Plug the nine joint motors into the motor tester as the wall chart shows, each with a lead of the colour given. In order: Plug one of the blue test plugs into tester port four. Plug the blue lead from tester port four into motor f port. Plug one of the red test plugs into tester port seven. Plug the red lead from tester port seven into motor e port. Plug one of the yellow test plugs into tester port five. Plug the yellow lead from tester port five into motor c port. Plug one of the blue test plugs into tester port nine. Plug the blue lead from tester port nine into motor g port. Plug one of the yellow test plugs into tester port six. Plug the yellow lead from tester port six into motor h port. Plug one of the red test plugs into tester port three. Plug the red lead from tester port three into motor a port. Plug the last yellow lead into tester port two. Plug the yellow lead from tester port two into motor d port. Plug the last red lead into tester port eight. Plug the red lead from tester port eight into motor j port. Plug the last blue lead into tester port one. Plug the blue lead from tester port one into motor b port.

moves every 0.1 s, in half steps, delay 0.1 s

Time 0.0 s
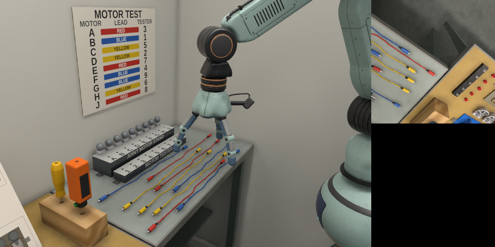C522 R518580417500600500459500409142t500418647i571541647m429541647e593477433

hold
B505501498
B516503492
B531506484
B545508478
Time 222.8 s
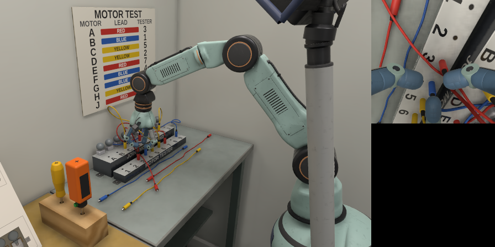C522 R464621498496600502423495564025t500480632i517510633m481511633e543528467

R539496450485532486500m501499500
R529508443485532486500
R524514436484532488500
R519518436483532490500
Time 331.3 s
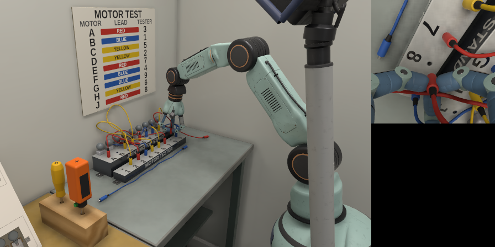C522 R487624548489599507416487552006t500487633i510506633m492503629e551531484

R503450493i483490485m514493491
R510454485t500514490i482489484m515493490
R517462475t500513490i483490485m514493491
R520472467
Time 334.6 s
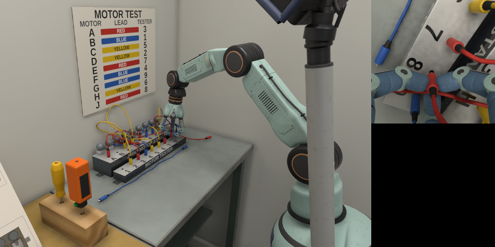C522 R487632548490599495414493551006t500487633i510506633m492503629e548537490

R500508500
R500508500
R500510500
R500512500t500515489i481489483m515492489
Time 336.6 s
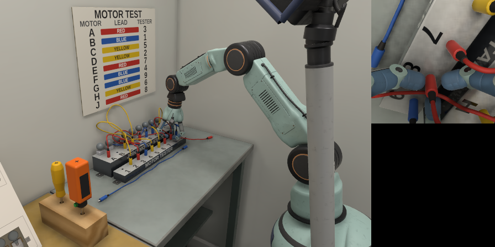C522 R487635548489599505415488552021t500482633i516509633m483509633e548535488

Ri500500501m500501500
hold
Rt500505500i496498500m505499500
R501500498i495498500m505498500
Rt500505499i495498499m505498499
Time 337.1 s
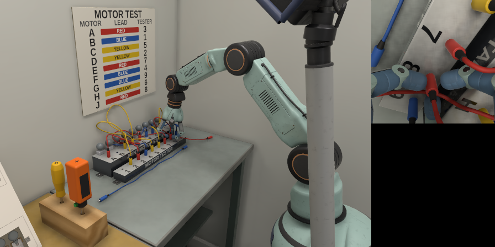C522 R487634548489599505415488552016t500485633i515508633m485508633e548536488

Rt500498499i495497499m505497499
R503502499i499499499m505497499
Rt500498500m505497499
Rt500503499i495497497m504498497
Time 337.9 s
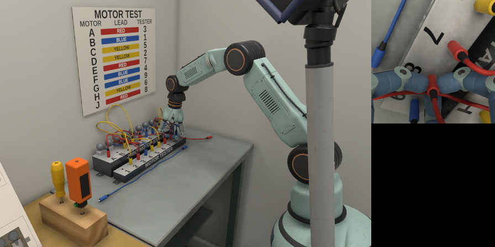C522 R487635548489599505415488552007t500487631i510506632m492504629e548535488

R499516502
R499520502m517490486
R499524502
R499526502
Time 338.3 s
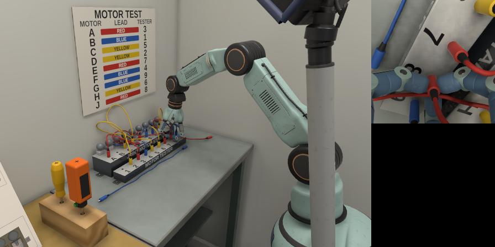C522 R487635548489599505415488552007t500487631i511506631m492504628e548536488

R499526502
R499526502
hold
hold
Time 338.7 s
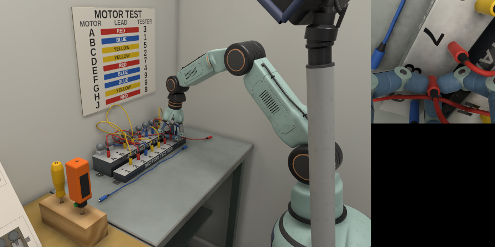C522 R487635548489599506415488552007t500487631i511506631m493504627e548536488

hold
hold
hold
hold
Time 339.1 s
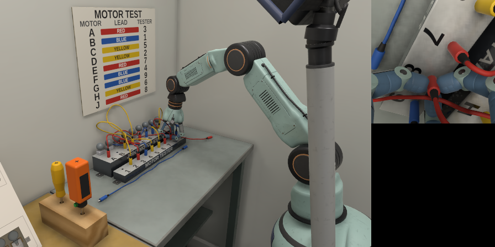C522 R487635548489599505415488552007t500487631i511506631m493504627e548536488

R499516502t500514491i481489484m515491490
R499508502t500507495i489494492m506496497
R499502502t500499500i500500499m496502503
R497500501502500501500t500496501i505502501m492505505
R496498503i506502502m491506505
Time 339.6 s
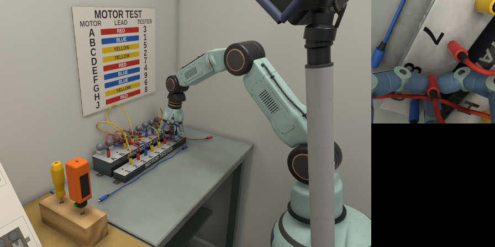C522 R487635548489599505415488552009t500486631i511507631m491505629e548535488

R496496503503498499500t500496502i506502502m494504503
Rt500499501i504502501m498501501
hold
Rt500501499m500502500
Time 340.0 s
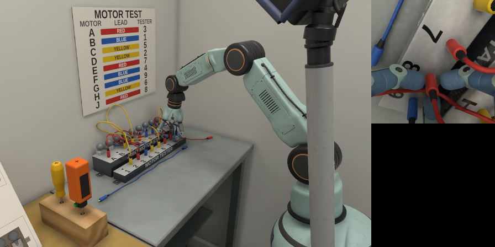C522 R487635549489599507415488551019t500482633i516508633m485508633e548535487

hold
R498498499
R499498497i500502500
R500500496
R500500496
hold
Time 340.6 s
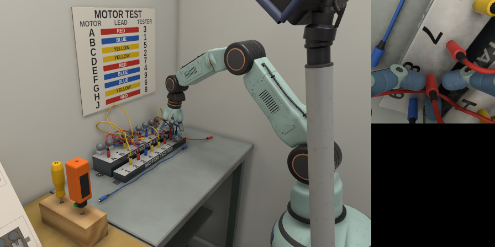C522 R487634548489599507415487551020t500483632i516510633m485509632e548535487

hold
Ri500499500m500499500
Rt500505500i496497500m504497500
hold
Rt500504500i496497500m504497500
Rt500498500i496497500m505497500
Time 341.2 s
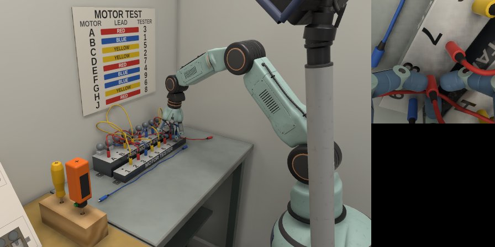C522 R487634548489599507415488551013t500486633i513508633m487508633e548535487

Ri496497500
Ri500499500m505497499
Rt500504498i496497497m505497496
Rt500511494i488493490m513492489
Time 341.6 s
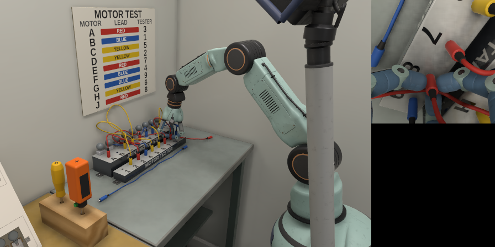C522 R487634548489599507415487551011t500484633i510507633m490506634e548535487

Rt500516489i481489482m519488482
Rt500517488i480487480m521487480
Rm520488482
hold
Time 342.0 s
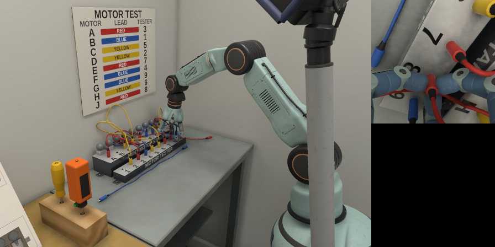C522 R487634548490599506415488551006t500486632i509506632m492504630e548535487

hold
R500504500t500517487i480487480
R500508500
R499512502
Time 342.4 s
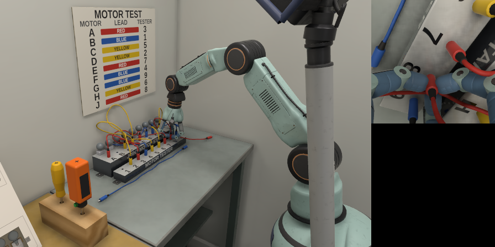C522 R487634548489599507415488551006t500486632i509506632m492504630e548535487

R499516502
R499520502
R499524502
R499526502
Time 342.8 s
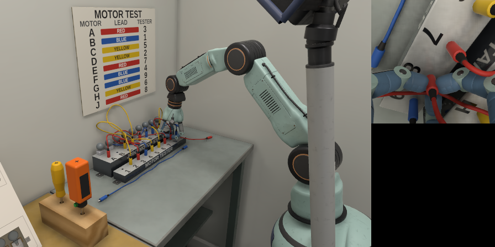C522 R487634548489599507415487551007t500486632i509506632m492505630e548535487

R499530502
hold
hold
R499518502t500517489m519489486
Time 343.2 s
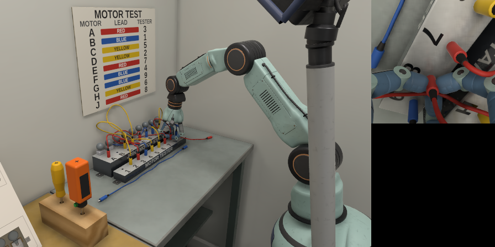C522 R487635548489599507415487551007t500486631i510506632m493505629e548535487

R500508500
R502500501
R500490500
R500480500t500517487i479487480m519489483
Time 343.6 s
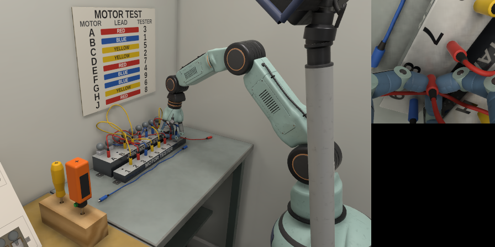C522 R487635548489599506415488551006t500486633i509506632m493505630e548535487

R500470500t500516488i480488481m518489484
R500460500i481488482m517490485
R499452502t500513491i483490486m514491489
R499448502
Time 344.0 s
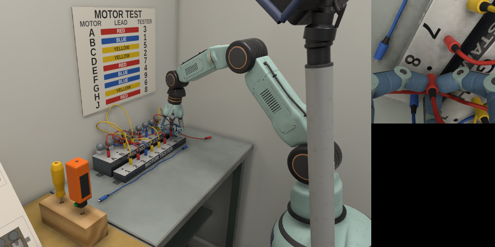C522 R487628548489599507415488551006t500486633i510506633m493505631e549533486

R503448499
R509450500
R518454500
R529462499
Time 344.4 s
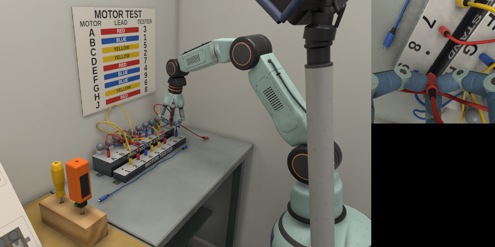C522 R488616548489599507415487551006t500486633i509506633m493504631e553529483

R537470496
R536492495
R530514497
R516534499
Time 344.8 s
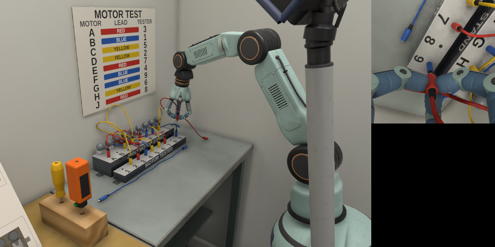C522 R495611547489599507415487551006t500486633i509506633m493504631e557525480

R502546501
R493550501
R484544501
R472532502
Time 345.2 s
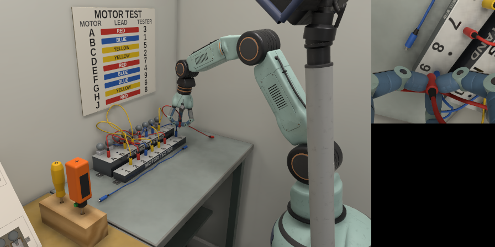C522 R496620547489599507415488551006t500486633i509506633m493504631e556526482

R463520502
R463514502
R468512502
R481506502
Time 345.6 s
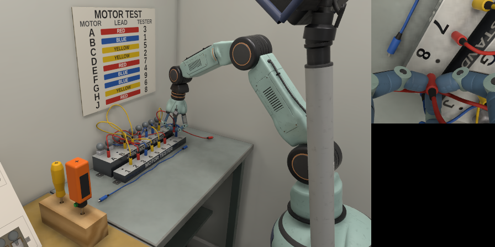C522 R489625548490599507415488551006t500486633i509506633m493504631e551531485

hold
R500500500
hold
R500502500
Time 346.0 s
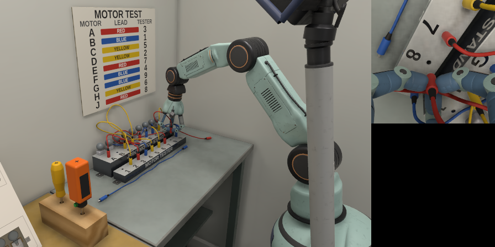C522 R487626548490599507415488551006t500486633i509506633m493504631e550532485

R502506501496500500500
R502512501490500502500
R501516503488500501500
R501518503488500501500
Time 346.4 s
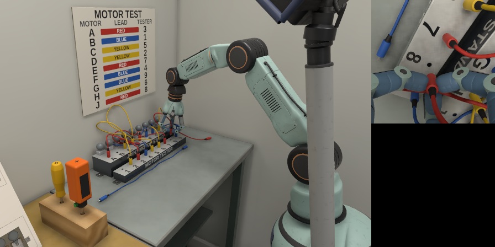C522 R487628548489599503415489551006t500486633i510506633m493504631e549534487

R502518501491500500500
R502516501496500500500
R500510500
R500504500
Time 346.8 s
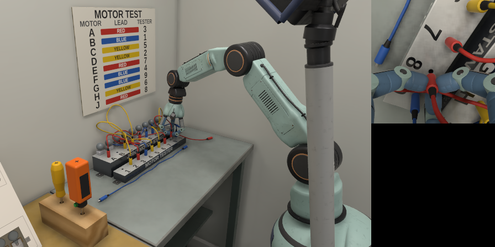C522 R487632548489599497415492552006t500486633i510506633m493504631e548537490

hold
hold
hold
R498500499
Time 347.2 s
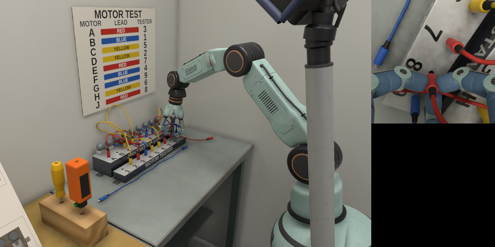C522 R487632548489599497415492552006t500486633i510506633m493504631e548537490

hold
R500504500
R500508500
R500510500
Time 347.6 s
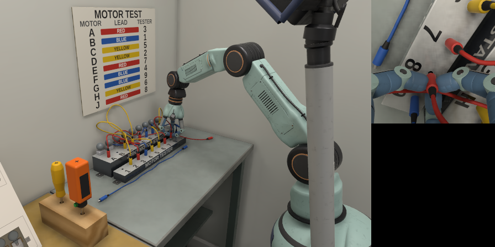C522 R487632548489599497415492552006t500486633i510506633m493504631e548537490

R500508500
R501510498t500515490i482489484m515491488
R501512498t500516488i480488482m517490485
Rt500518487i478487479m518489483
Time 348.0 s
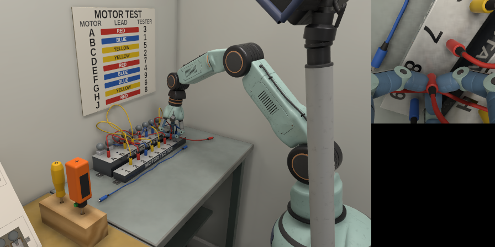C522 R487634548489599497415492552006t500486633i510506633m493504631e548537490

Rt500518486i477487478m519488482
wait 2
R500506500t500516488i480488481m517490485
R500502500t500508493i489494490m507495493
Rt500499498i501501497m495502500
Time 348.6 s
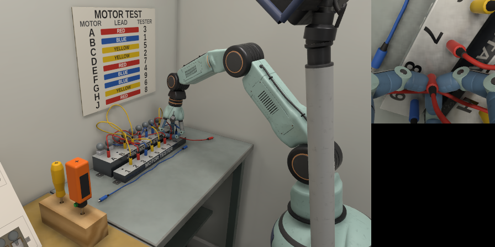C522 R487634548489599497415492552006t500486633i510506633m493504630e548538490

Rt500495499i506503499m491505502
R500498500504500500500t500495500i507503500m490506503
R498494499508500502500t500496501i507503501m491505503
R498490499508500502500t500499501i502501501m494503502
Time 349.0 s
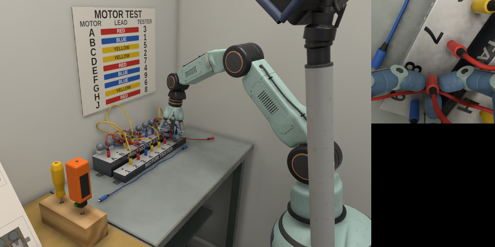C522 R487634548489599498415491552017t500482632i514508632m486508631e548537490

R498490499509500500500m499500501
R498492499509502500500t500501500m502499500
R500494500509502500500
R500496500
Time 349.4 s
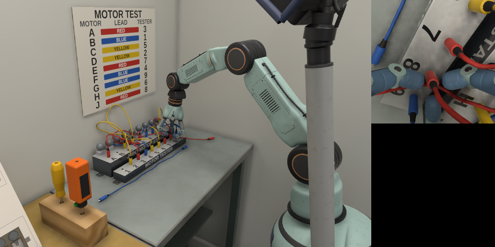C522 R487632548488599505415487552023t500481633i517509633m482510633e549534487

hold
hold
hold
R502502492
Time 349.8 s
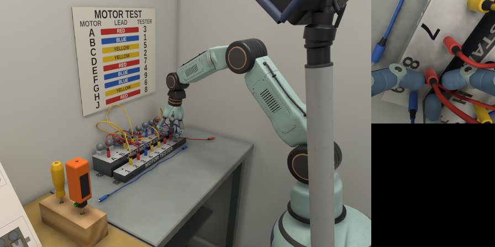C522 R487632548488599507415486552021t500481633i516509633m484509633e549534486

R502502486
R501500489
hold
Ri500499500
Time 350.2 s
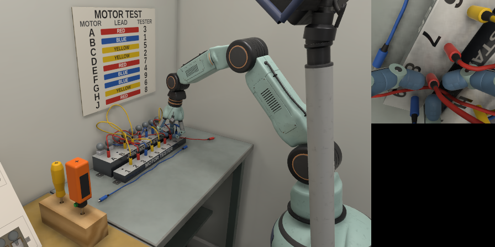C522 R487632546488599507416486552021t500481633i516510633m484509633e549533485

hold
Rt500504500i496497500m504498500
Rt500504498i494496497m506497497
Rt500503500i497498500m503498500
Rt500505497i494495496m506496496
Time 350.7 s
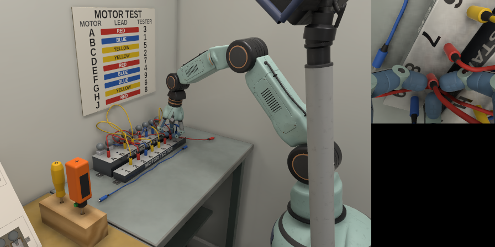C522 R487632546488599507416486552013t500485632i512508632m488507631e549533485

Rt500508495i490493493m509494493
Rt500507496m508495494
Rt500505498i494495496m504498498
Rt500503499i497496498m502499500
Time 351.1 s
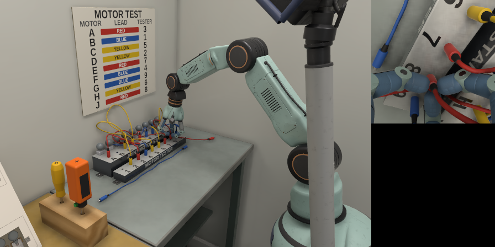C522 R487632546488599507416486552007t500487631i510508631m492504629e549533485

Ri498497499m501500501
R500502504t500501500i499497500m499501502
R500502509
R501502512
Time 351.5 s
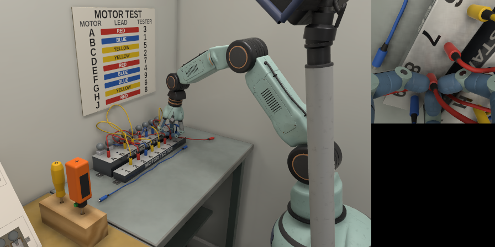C522 R487632547488599507415486552008t500487632i510508632m492505631e549533485

R501502512i499498500
Rm499501501
Rt500501500i500498500
hold
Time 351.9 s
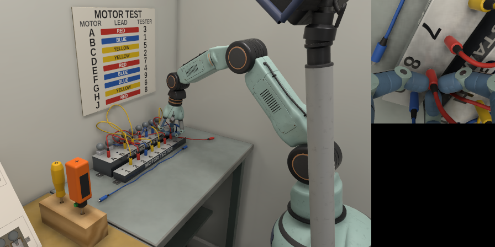C522 R487632548488599507415486552009t500486632i511508633m491506632e549534486

hold
R501504503t500505497i495495496m504497497
R503506504t500510493i487491490m511493491
R501506503t500516489i481487483m517490484
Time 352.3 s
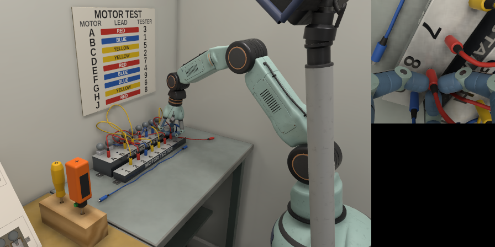C522 R487632549488599507415486552007t500487632i510508632m492505631e549534486

Rt500517488i480486482m516491485
R499506502
R498510504i480486481
R498512504t500517487
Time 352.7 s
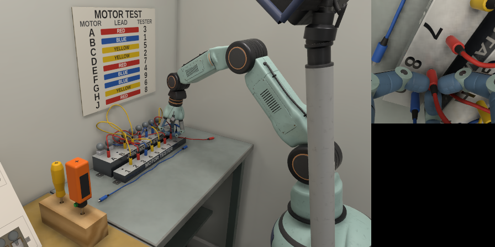C522 R487632548488599507415486552007t500487632i510508632m493504630e549534487

R499512502
hold
hold
hold
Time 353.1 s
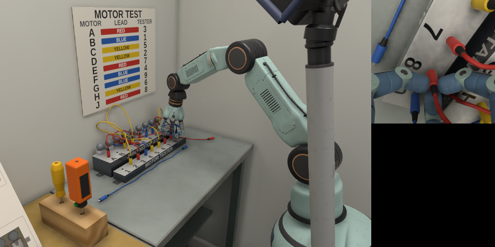C522 R487632548488599507415486552007t500487632i510508632m493504630e549534487

R498514504
R498516504
R499520502
R499522502
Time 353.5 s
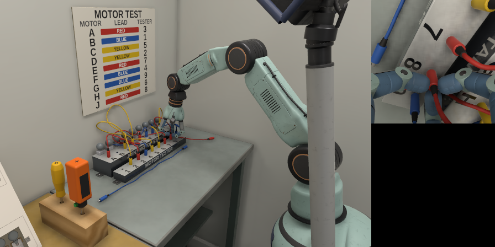C522 R487633548488599507415486552007t500487632i510508632m493504630e549534487

R498522504m517490484
R499520502
hold
R499520502
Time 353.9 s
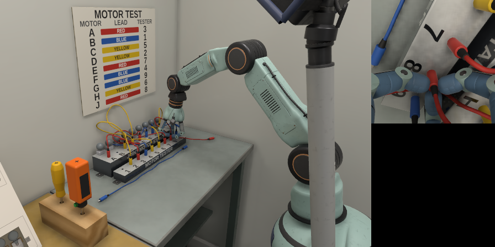C522 R487634548488599507416486552007t500487632i510508632m493505630e548535487

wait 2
R499516502t500515490i482487484m515491487
R499510502t500507495i491492492m506496494
R500504500500500500500t500497500i503499499m494503501
R500498500t500493501i507502501m490506503
R501484498t500492501i509502501m489506503
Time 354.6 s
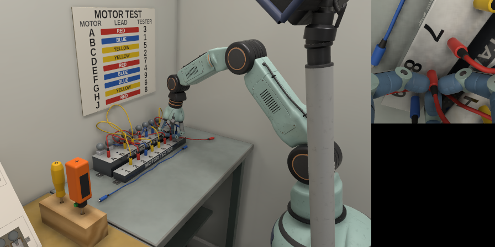C522 R487634548488599507415486552007t500487631i510508631m492505629e549534487

R504470497m493504502
R506462496500496500500t500498501i502501501m498501501
R512456494499492497500t500501500
R519450489497484492500t500501500i499500500
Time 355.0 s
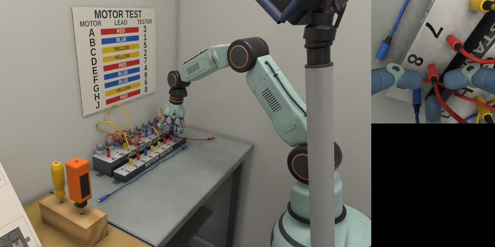C522 R488627548488599506414486550025t500479633i518510633m482510633e551531485

R528446482494476488500
R538456476493470488500
R547468476493468486500
R553486492494466484500
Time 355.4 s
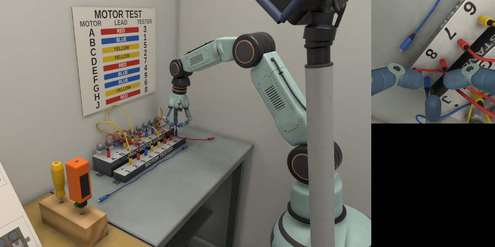C522 R494618544494600502407494536024t500480633i517510633m483510633e554528482

R553500514495466482500
R553510534497468483500
R553514543499468484500
R554516546499468484500
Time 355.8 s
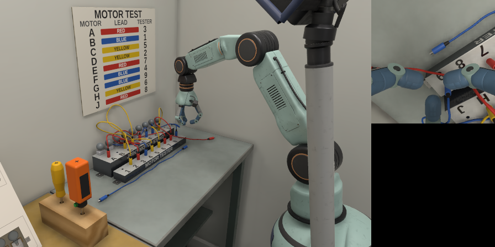C522 R506617546506600499401506511024t500480633i517510632m483510633e556527483

R553516547501468485500
R553514547501468483500
R552516545503466484500
R546524542505466485500
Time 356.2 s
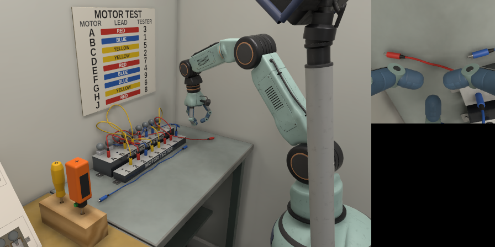C522 R520620558519598502403519484024t500480633i517510632m483510633e556531490

R542534538505468485500
R535544530505470485500
R527548522506472487500
R517538515506478492500
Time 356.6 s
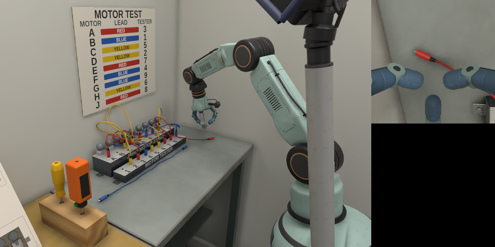C522 R528627565527596510411529464024t500480633i517510632m483510633e555533492

R512528508503486493500
R505514503502494496500
hold
hold
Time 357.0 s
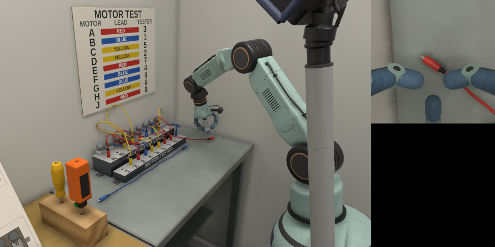C522 R531633568530594515417534455024t500480633i517510632m483510633e554535493

R511520505502498501500
R521538512
R521542512500498500500
R514536507
